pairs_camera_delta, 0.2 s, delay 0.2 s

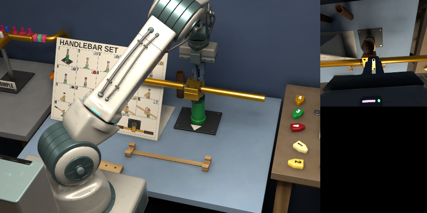R 124 -96 1472, 7 78 63, 95 14 -27, 9. Base. Camera 1860, -6 -78 -63

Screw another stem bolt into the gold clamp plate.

position x=+0 y=+0 z=+0 rotation rx=+0.3 ry=+4.3 rz=+3.4 grip=-9 | base forward=+0 left=+0 turn_left=+0.0
